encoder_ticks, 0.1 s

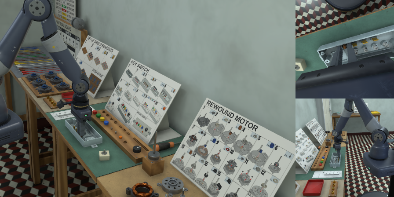R joints 39 41 107 0 32 -25, 344 -233 35, 0 0 -100, 26 97 0, 16. Torso joints 512. Base. Camera -453 -1259 747, 71 59 -38, 66 -75 8
2497,2516,3269,2053,2407,1765,16,512,0,0,2048

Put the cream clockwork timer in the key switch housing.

2505,2474,3262,2052,2455,1758,16,512,0,0,2048
